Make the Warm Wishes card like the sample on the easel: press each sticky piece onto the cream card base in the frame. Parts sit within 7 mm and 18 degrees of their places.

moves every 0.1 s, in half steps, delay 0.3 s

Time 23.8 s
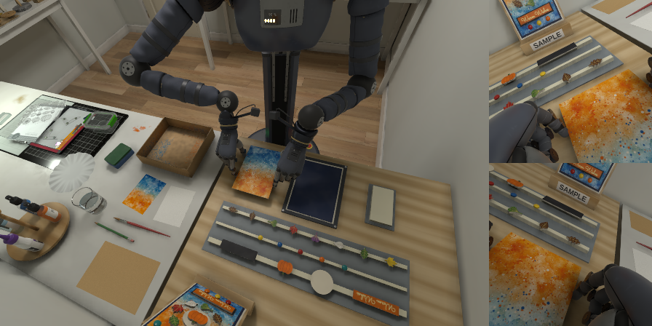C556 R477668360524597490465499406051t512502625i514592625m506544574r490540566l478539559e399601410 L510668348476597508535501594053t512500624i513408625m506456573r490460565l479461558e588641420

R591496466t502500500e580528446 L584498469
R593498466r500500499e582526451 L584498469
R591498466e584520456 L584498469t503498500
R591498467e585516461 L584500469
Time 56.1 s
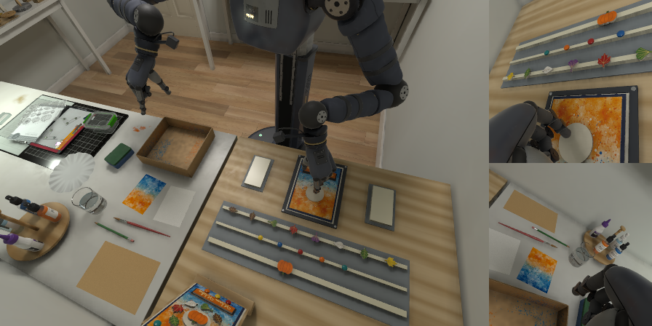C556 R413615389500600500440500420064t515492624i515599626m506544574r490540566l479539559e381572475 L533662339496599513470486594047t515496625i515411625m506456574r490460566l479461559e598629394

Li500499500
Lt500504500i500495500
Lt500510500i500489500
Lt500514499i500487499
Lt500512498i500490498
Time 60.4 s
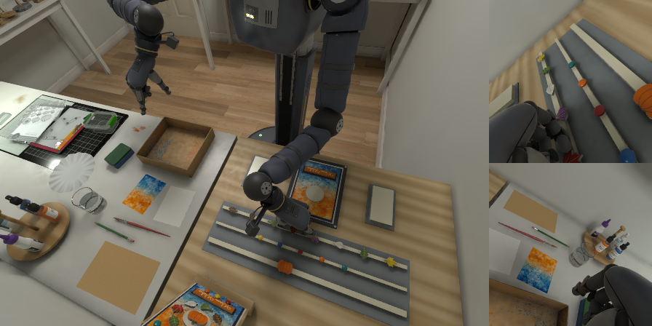C556 R413615389500600500440500420064t515492624i515599626m506544574r490540566l479539559e381572475 L517673302502600499406503535009t517472606i518438607m506456572r490460564l479461558e546633371

L503482508t500499499r499499498
L504482521t500498499i500503499e498512521
L511484548e480532565
L518488574e471542600
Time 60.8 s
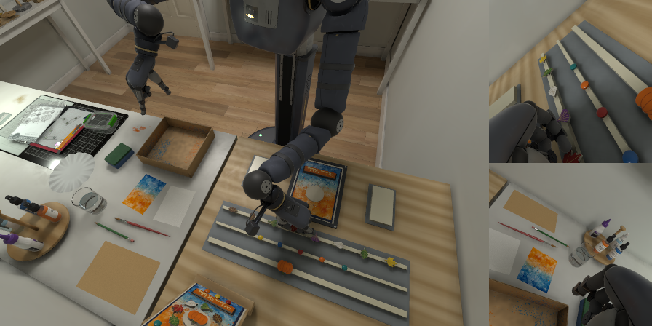C556 R413615389500600500440500420064t515492624i515599626m506544574r490540566l479539559e381572475 L517671302502600499406502535009t517471606i518438608m506456568r491460561l479461555e547633371

L526494592e480540615
L530500598t500498499i501504498e494530612
L527508593i501505498m500500499r500499499e510522599
L524514581l500499499
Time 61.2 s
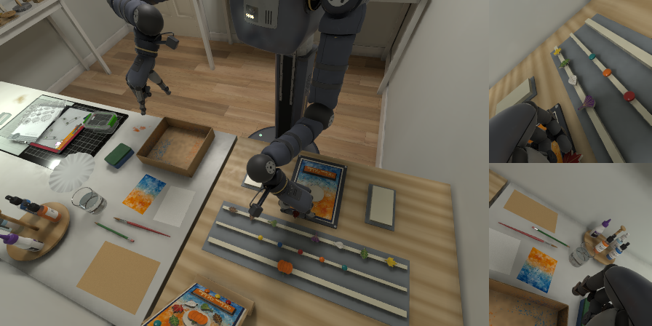C556 R413615389500600500440500420064t515492624i515599626m506544574r490540566l479539559e381572475 L520668314502600499406502535008t518470607i518438608m506456568r490459561l479460555e543639383

L516520556501502498500t500497498m500499498r500499498l500499498
L507524531r500499498e521504528
L501522513t500498498i501504498
L501516503t500499499r500500501l501500500
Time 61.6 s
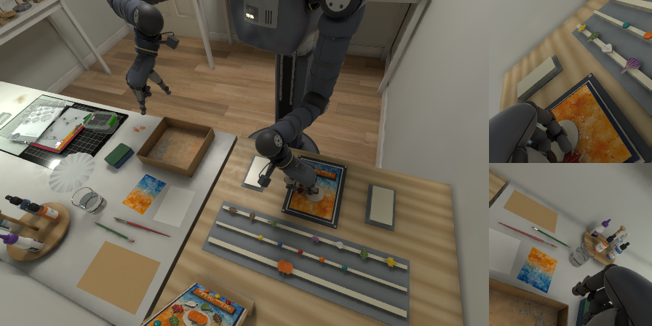C556 R413615389500600500440500420064t515492624i515599626m506544574r490540566l479539559e381572475 L526670333502600499406502535008t518470607i518438608m506456567r490459560l478459554e545644405

Lm500501501l501501501
L500502500
Lm500500502
hold
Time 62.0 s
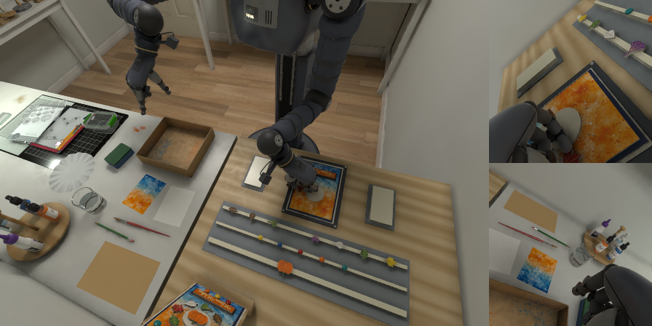C556 R413615389500600500440500420064t515492624i515599626m506544574r490540566l479539559e381572475 L526674336503600499407503536009t518470607i518438608m506455566r490458559l478459553e548644410

Li500503499m500500501
Lt500499500i500501500m500500499
L500500500t500501500i500499500
L500498500t500503500i500498500m500500499
Lt500504500i500496500
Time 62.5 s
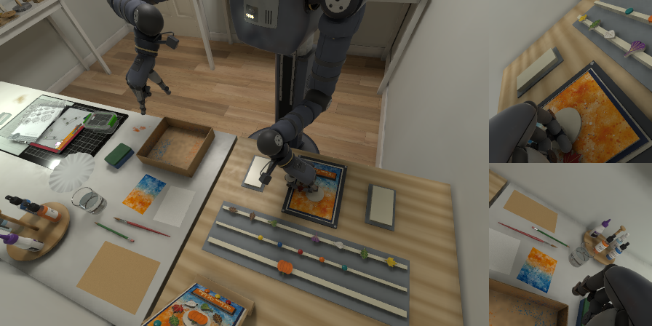C556 R413615389500600500440500420064t515492624i515599626m506544574r490540566l479539559e381572475 L526674336503600499407503536008t518470607i518438608m506456568r490458560l479460554e548644409

L496494500500500504500i500495500m500501502r500500502l500500502
L490492504503500510500i499496500m500501505r500502503l500501503e502500494
L478492511508500518500m500500506r500501505l500501504e496498499
L473496515510500523500r500501503e486498507
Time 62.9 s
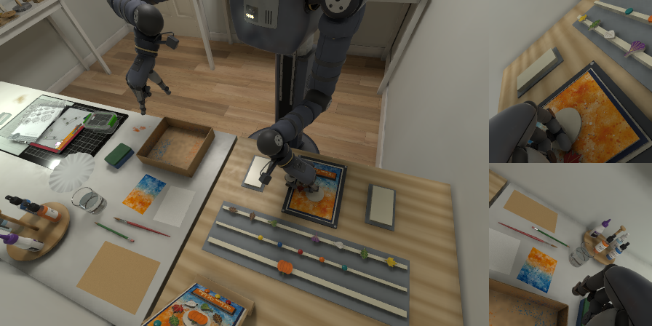C556 R413615389500600500440500420064t515492624i515599626m506544574r490540566l479539559e381572475 L526674336502600499407502536013t518473607i518435608m506456567r490458560l479460554e548644409

L481506510506500517500m500500503r500500502e493500506
L492516503t499500499r500500502l500500502e506502500
L500514500502500501500m500500501e508500497
Li500500501r500500501
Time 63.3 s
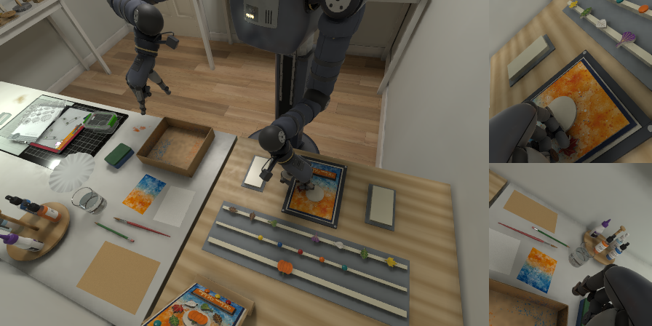C556 R413615389500600500440500420064t515492624i515599626m506544574r490540566l479539559e381572475 L522672338490599504407490536015t518474607i517432608m506456573r490460564l479461558e547644410

hold
hold
L497496501
L498484499i499499503e480498507
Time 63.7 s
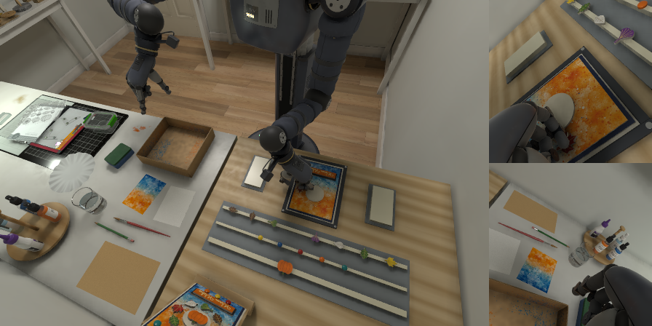C556 R413615389500600500440500420064t515492624i515599626m506544574r490540566l479539559e381572475 L521673339488599504407487535014t517474606i517433606m506457574r490460566l478461560e548644409

L503478493500506500500e481498505
L509480484500514500500i500501500
L520484465499532497500i500501499
L530488445497548497500
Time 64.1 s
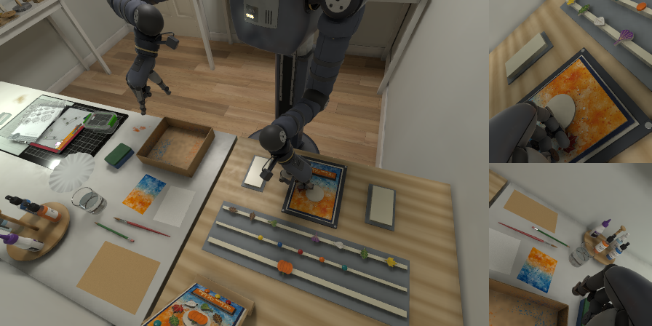C556 R413615389500600500440500420064t515492624i515599626m506544574r490540566l479539559e381572475 L521671338488599505408487536015t517474606i517432609m506457574r490460566l478461560e546644410

L538494433495560496500
L542498428495566496500e598490455
L542498428495566496500e606482452
L542500428493568495500e600474460
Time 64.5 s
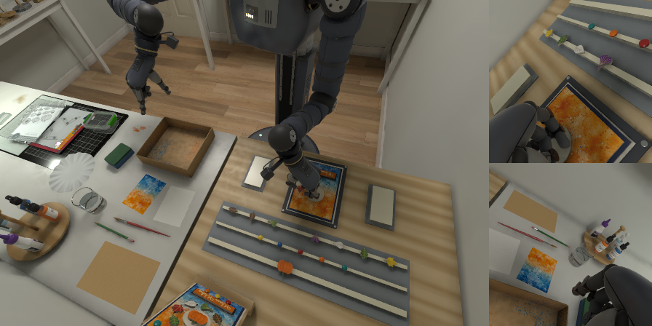C556 R413615389500600500440500420064t515492624i515599626m506544574r490540566l479539559e381572476 L526668329491599507421489560015t517474606i517432608m506457574r490460566l478461560e552644406

L542500426493568497500
L542500426494568500500
L540502428493568501500
L540504428493566501500
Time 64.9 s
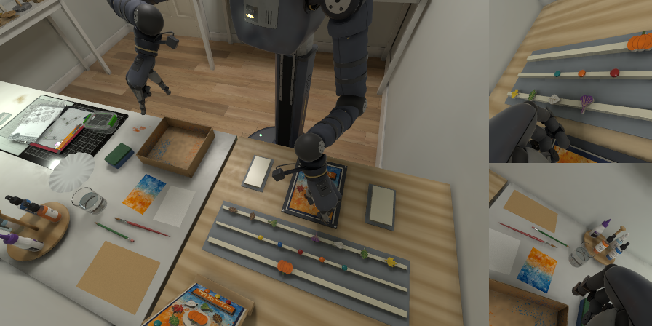C556 R413615389500600500440500420064t515492624i515599626m506544574r490540566l479539559e381572476 L535668313499600506461495592015t517474606i517432608m506457574r490460566l478461560e573641396

L538508431493562501500
L535510441492556503500
L525516460495538502500
L515520478497520501500
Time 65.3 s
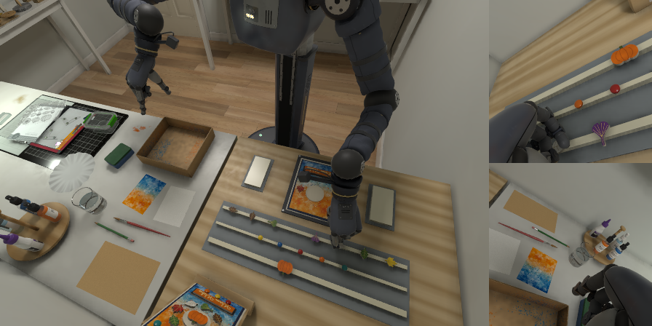C556 R413615389500600500440500420064t515492624i515599626m506544574r490540566l479539559e381572476 L544669297501600501511499599015t517474606i517432608m506457574r490460566l478461560e591631388

L506518491499508502500
L501514498499502502500
hold
hold
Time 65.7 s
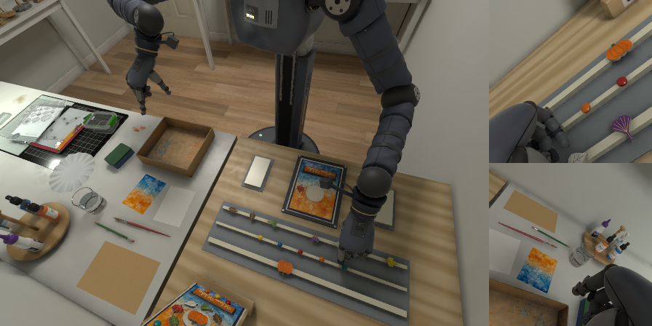C556 R413615389500600500440500420064t515492624i515599626m506544574r490540566l479539559e381572476 L549672289500600498535502594015t517474606i517432608m506457574r490460566l478461560e599623382

hold
Lt501492501i501509500
L500500500t500495500i500502499
Li501503498m500500498r500500498l501500498
Lt500499500i501505500m500500501r499500500l501500500
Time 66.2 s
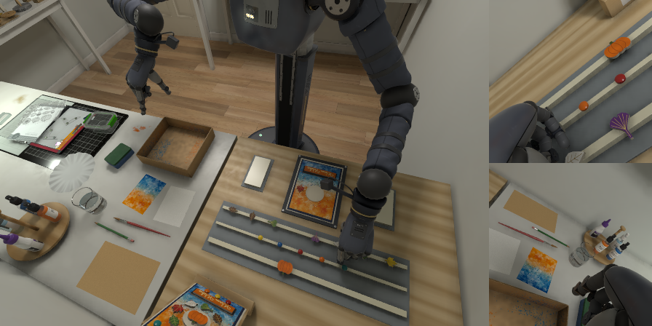C556 R413615389500600500440500420064t515492624i515599626m506544574r490540566l479539559e381572475 L549673289499600498535502594015t517474606i517432608m506457574r490460566l478461560e599624382

Lt500504500i500504501m500500501r500500501
Li500504501m500500501r500500501l500500501
Lt501500499i500500499
Lt501495499i501503498m500500498r500500498l500500498
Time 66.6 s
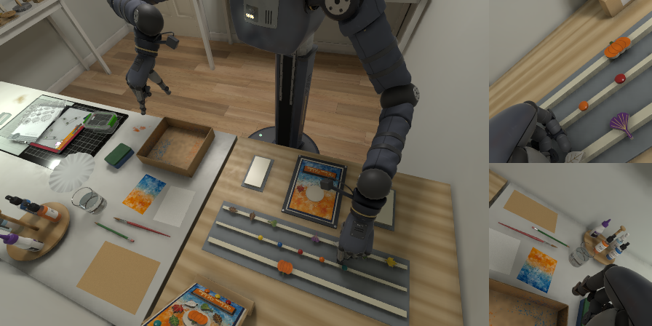C556 R413615389500600500440500420064t515492624i515599626m506544574r490540566l479539559e381572475 L549673289499600498535502594007t517469606i518437607m506457573r490460565l479461559e599624382

Lm500500497r500500497l501500497
Lt500496499m500500497r500500497
Li500504499m500500497r500500497l501499497
Lm500500497r500500497
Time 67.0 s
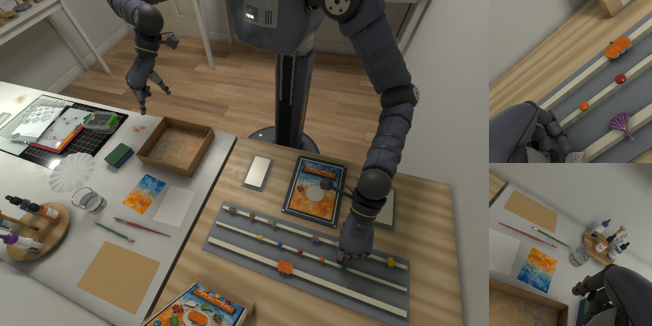C556 R413615389500600500440500420064t515492624i515599626m506544574r490540566l479539559e381572475 L549673289499600498535502594006t518470606i519440607m506457573r490460565l479461559e599624382

L500498500m500500497r500500497l500500498
L500490500m500500497r500500497l500500498
L500482504500498500500
L496480516500494500500i501505497m500500497r500499498l500499498
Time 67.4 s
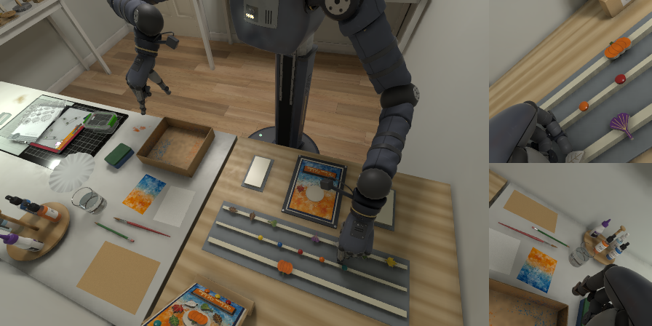C556 R413615389500600500440500420064t515492624i515599626m506544574r490540566l479539559e381572475 L549673289499600498535502594005t518469607i518439608m506457569r490460561l479460555e599624382

L488484540500484500500
L477488573500470500500
L471490598500458500500m500499499r500499499l500499499
L468494612501452498500
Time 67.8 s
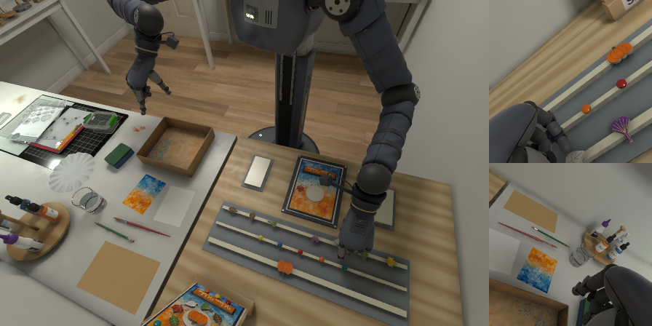C556 R413615389500600500440500420064t515492624i515599626m506544574r490540566l479539559e381572475 L548670292499600498532502595005t518468607i518439608m506457566r490460559l479460553e599624383

L466498618501450498500
L466500618500448500500
L467504614500450500500
L468512606501454498500e454516572
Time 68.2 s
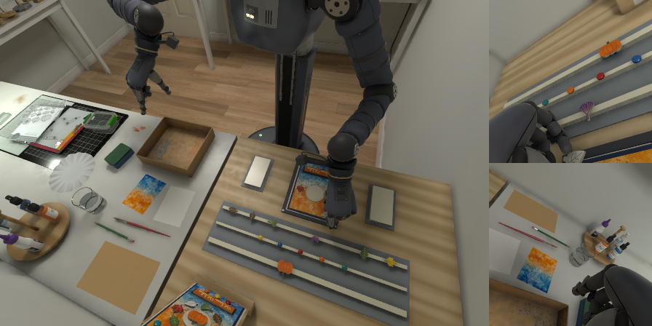C556 R413615389500600500440500420064t515492624i515599626m506544574r490540566l479539559e381572475 L543668310500600498505502600006t518468607i518440608m506456565r490459558l478459552e593633399

L475520585501464498500e481504542
L484524552503478499500e496500520
L492526525503490499500e506498502
L496520509e514496491
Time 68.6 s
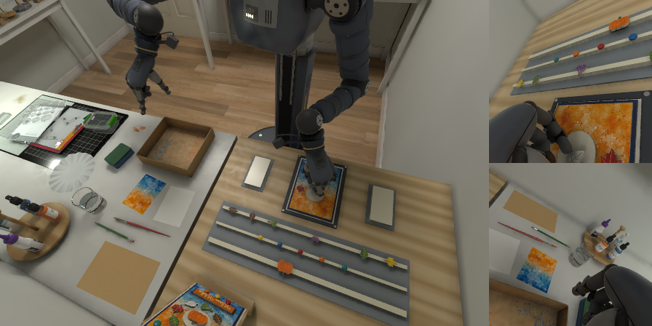C556 R413615389500600500440500420064t515492624i515599626m506544574r490540566l479539559e381572475 L535669337501600497465503594006t518468607i518440608m506456564r490458558l478459552e581639419

L499512502e513498490
Le507498494
hold
hold
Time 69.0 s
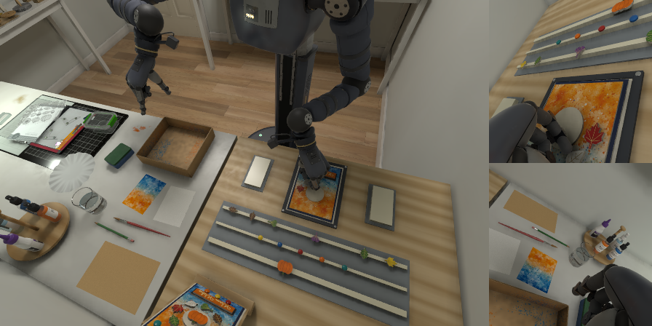C556 R413615389500600500440500420064t515492624i515599626m506544574r490540566l479539559e381572475 L533674342502600498458503591006t518468607i518440608m506456564r490458558l478459552e582639420

hold
Lt499499499i500502499
L500498500t499500500i500501500
Lt500502500i500498500
L500496500t501503500i500497500
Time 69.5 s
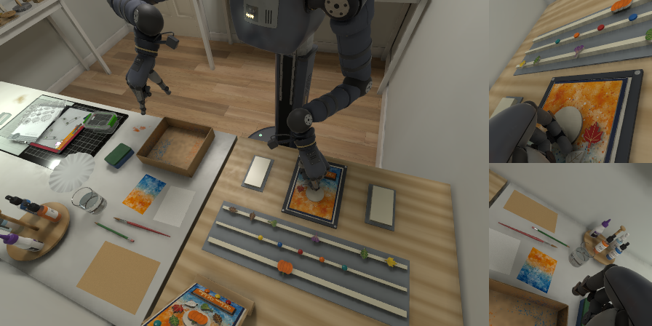C556 R413615389500600500440500420064t515492624i515599626m506544574r490540566l479539559e381572475 L534674342502600498458503591006t518468607i518439608m506456564r490458558l478459552e583639420

L497494503503500503500t500506501i499494500m500500501r500500501l500500501
L494492510509500506500t499505500i499493500m500501505r500500503l500500503
L489492522519500507500m500501507r500501504l500501503
L484496528524500510500m500500506l500500503
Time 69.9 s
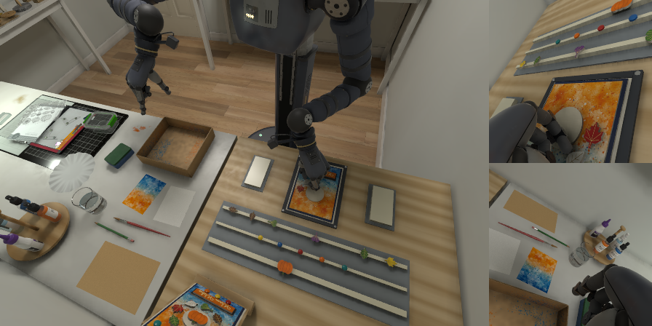C556 R413615389500600500440500420064t515492624i515599626m506544574r490540566l479539559e381572475 L533674342502600498458503591008t518470607i518438608m506456564r490458558l478459552e583639420

L490506520517500507500m500500505l501502503
L497516507507500503500r500500502l501502503
Ll501501503
Lr500500502l500500502
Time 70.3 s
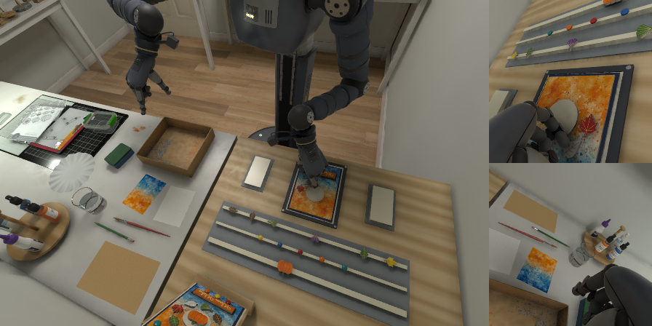C556 R413615389500600500440500420064t515492624i515599626m506544574r490540566l479539559e381572475 L531672346497600507459492591016t517475607i517431608m506457570r490459561l478459555e580640420

L499510502r500500502
Ll500500501
L499508504r500500502
L499496504i499499503
